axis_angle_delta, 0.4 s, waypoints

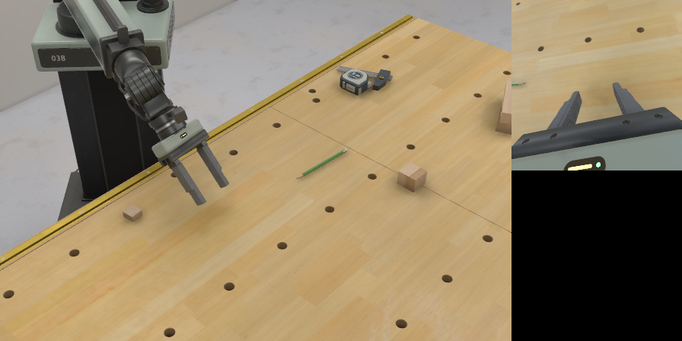R 653 346 49, 43 51 -75, 77 -64 0, 62. Camera 1838 432 1058, -78 1 -63, 2 100 -1

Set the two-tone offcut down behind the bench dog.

position: -2.6 14.5 0.5; rotation: 0.79 -0.52 -0.31 1.8; gripper: 7.8
